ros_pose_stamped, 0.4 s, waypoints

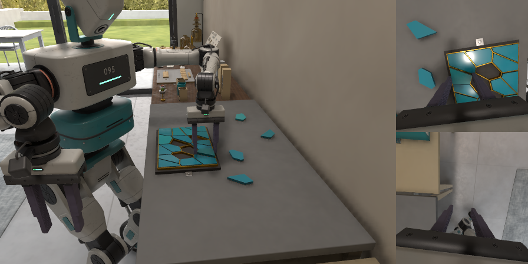R 390 -421 141, 0 0 -100, -86 -50 0, 55. L 430 146 38, 0 0 -100, -82 -57 0, 62. Base. Camera 838 -666 568, -42 79 -45, 88 47 0
right_pose: {position: {x: 0.3896, y: -0.4205, z: 0.1415}, orientation: {x: 0.867, y: -0.498, z: 0.000, w: 0.000}}
right_gripper: {position: 0.0551}
left_pose: {position: {x: 0.4296, y: 0.1462, z: 0.0382}, orientation: {x: -0.886, y: 0.463, z: 0.000, w: 0.000}}
left_gripper: {position: 0.0617}
base: {forward: 0.0000, left: 0.0000, turn_left: 0.000}

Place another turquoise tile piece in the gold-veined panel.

left_pose: {position: {x: 0.4296, y: 0.1462, z: 0.0368}, orientation: {x: -0.885, y: 0.465, z: 0.000, w: 0.000}}
left_gripper: {position: 0.0735}
base: {forward: -0.0001, left: 0.0000, turn_left: 0.000}
